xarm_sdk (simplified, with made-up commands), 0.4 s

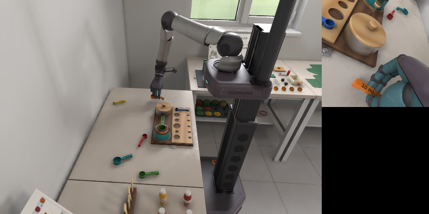R 400 -254 44, 0 0 -100, 23 97 0, 8, tips 15 36 124, 23 59 125, 6 58 125, -9 40 61, -21 40 54. Base. Camera 348 966 845, 2 -81 -59, -100 -4 2
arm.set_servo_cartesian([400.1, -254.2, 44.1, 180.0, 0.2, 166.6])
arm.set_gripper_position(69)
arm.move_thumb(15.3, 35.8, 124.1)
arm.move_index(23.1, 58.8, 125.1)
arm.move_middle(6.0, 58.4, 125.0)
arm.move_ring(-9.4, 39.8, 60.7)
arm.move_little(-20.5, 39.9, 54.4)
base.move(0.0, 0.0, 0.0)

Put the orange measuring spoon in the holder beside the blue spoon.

arm.set_servo_cartesian([342.4, -193.6, 114.2, 179.9, 0.1, 171.0])
arm.set_gripper_position(0)
arm.move_thumb(16.1, 44.8, 121.0)
arm.move_index(22.5, 54.5, 123.7)
arm.move_middle(6.4, 54.1, 122.9)
arm.move_ring(-9.9, 40.2, 57.3)
arm.move_little(-20.5, 39.8, 52.6)
base.move(-0.1, 0.1, 0.0)
